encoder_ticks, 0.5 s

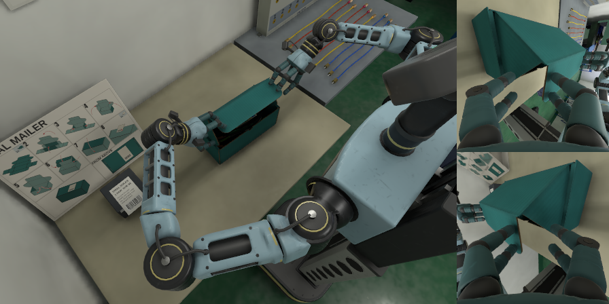R joints 54 71 -54 118 -66 60 -49, 431 -136 1007, 9 74 -67, -3 -67 -74, 53, tips 18 -35 131, 19 35 131, -19 34 131, -19 -35 131. L joints 82 67 -84 104 -51 65 -69, 455 152 1008, -4 -74 -67, -8 -66 74, 53, tips 19 35 131, 19 -35 131, -19 -34 131, -19 35 131. Torso joints 690. Base. Camera 87 436 1722, 35 -33 -88, -70 -72 -1
2661,2851,1432,3394,1292,2735,1486,53,18,-35,131,19,35,131,-19,34,131,-19,-35,131,2977,2805,1093,3229,1473,2787,1264,53,19,35,131,19,-35,131,-19,-34,131,-19,35,131,690,0,0,2048

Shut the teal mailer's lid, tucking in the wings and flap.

2736,2790,1433,3255,1382,2894,1520,53,19,-35,131,19,35,131,-19,35,131,-19,-35,131,3016,2720,1108,3063,1530,2954,1319,53,19,34,131,19,-35,131,-19,-34,131,-19,34,131,691,0,0,2048
